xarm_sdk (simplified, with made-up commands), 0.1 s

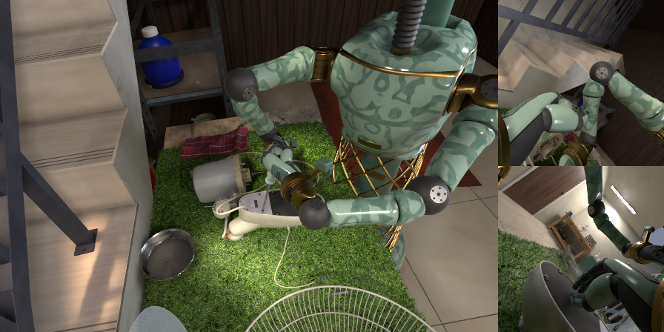R 287 -112 100, 36 36 -86, 37 79 48, 5, tips 13 32 103, 18 50 105, 4 50 105. L 299 -141 292, -93 -35 -9, -34 94 -9, 0, tips 30 -57 88, 16 -31 53, 5 -32 51. Camera 730 144 740, -52 -48 -71, -60 79 -10
right.set_servo_cartesian([286.9, -112.4, 100.2, 150.7, 8.9, 149.9])
right.set_gripper_position(52)
right.move_thumb(13.1, 32.2, 103.4)
right.move_index(17.7, 49.5, 105.1)
right.move_middle(3.6, 49.9, 105.2)
left.set_servo_cartesian([299.3, -140.6, 292.2, -137.0, -82.6, 157.0])
left.set_gripper_position(0)
left.move_thumb(29.9, -56.8, 87.8)
left.move_index(15.6, -31.5, 53.4)
left.move_middle(4.6, -31.6, 51.0)

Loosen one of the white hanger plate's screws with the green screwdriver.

right.set_servo_cartesian([287.3, -112.8, 94.1, 151.0, 8.9, 149.9])
right.set_gripper_position(288)
right.move_thumb(12.5, 9.1, 106.1)
right.move_index(17.7, 48.7, 105.0)
right.move_middle(3.6, 50.1, 105.3)
left.set_servo_cartesian([299.7, -143.3, 287.9, -133.9, -83.0, 155.3])
left.move_thumb(28.1, -61.2, 84.9)
left.move_index(16.3, -34.4, 48.8)
left.move_middle(4.6, -34.0, 47.1)
